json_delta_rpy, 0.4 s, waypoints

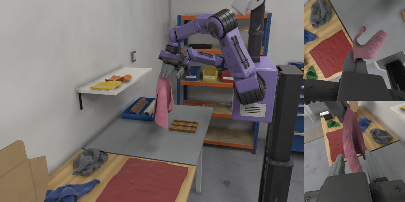R 453 -77 397, 28 86 -42, 96 -29 4, 45. L 477 46 426, 29 9 -95, -66 -70 -27, 6. Base. Camera 148 1323 732, 28 -90 -32, -96 -29 -3

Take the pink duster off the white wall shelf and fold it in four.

{"right": {"position": {"x": -0.7, "y": 13.1, "z": -1.9}, "rotation": {"roll": 4.5, "pitch": -0.2, "yaw": -1.7}}, "left": {"position": {"x": 5.5, "y": 3.2, "z": -0.7}, "rotation": {"roll": 0.0, "pitch": 0.1, "yaw": 14.1}, "grip": 0.03}, "base": {"forward": -0.1, "left": 0.0, "turn_left": 0.0}}
